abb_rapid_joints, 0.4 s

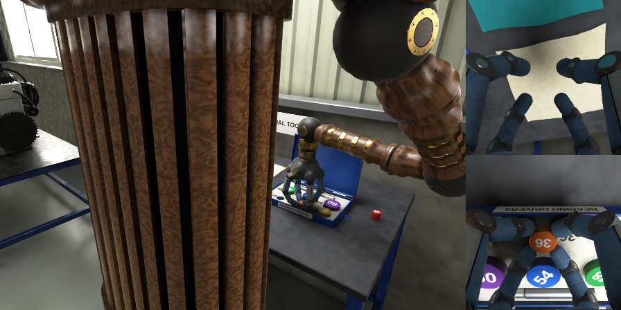R joints 24 51 -97 106 51 -95 35, 497 67 37, 0 0 -100, 66 75 0, 36, tips 0 -29 177, 27 0 175, 0 27 175, -27 0 176. L joints 79 62 -91 115 64 -100 -20, 560 421 157, 0 0 -100, -58 82 0, 53, tips 0 36 179, 36 0 179, 0 -36 179, -36 0 179. Torso joints 419. Base. Camera -367 -380 579, 69 64 -36, 68 -73 1
T_ROB_R: MoveAbsJ [23.6,51.1,-96.8,106.2,50.7,-94.9,34.7], vmax, fine, tool0;
T_ROB_R: g_MoveTo 36.0;
T_ROB_R: Set_thumb [0.0,-28.6,176.5];
T_ROB_R: Set_index [27.0,0.4,175.2];
T_ROB_R: Set_middle [0.0,27.0,175.4];
T_ROB_R: Set_ring [-26.7,-0.2,175.5];
T_ROB_L: MoveAbsJ [78.9,61.9,-91.4,115.5,63.6,-100.3,-20.3], vmax, fine, tool0;
T_ROB_L: g_MoveTo 52.6;
T_ROB_L: Set_thumb [0.0,36.3,178.9];
T_ROB_L: Set_index [36.1,0.0,178.7];
T_ROB_L: Set_middle [-0.2,-35.9,178.6];
T_ROB_L: Set_ring [-35.8,-0.2,179.2];
Set_torso [418.9];
Set_base [0.0,0.0,0.0];

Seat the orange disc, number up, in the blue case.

T_ROB_R: MoveAbsJ [23.6,51.2,-96.7,106.3,50.8,-95.1,34.8], vmax, fine, tool0;
T_ROB_R: g_MoveTo 35.1;
T_ROB_R: Set_thumb [0.0,-28.3,176.5];
T_ROB_R: Set_index [26.9,0.3,175.9];
T_ROB_R: Set_middle [0.0,26.5,175.7];
T_ROB_R: Set_ring [-26.1,0.1,175.7];
T_ROB_L: g_MoveTo 52.2;
T_ROB_L: Set_thumb [0.0,36.0,178.8];
T_ROB_L: Set_index [36.6,-0.4,178.5];
T_ROB_L: Set_middle [-0.3,-35.7,178.5];
T_ROB_L: Set_ring [-36.5,-0.6,179.2];
Set_base [0.1,0.0,0.0];
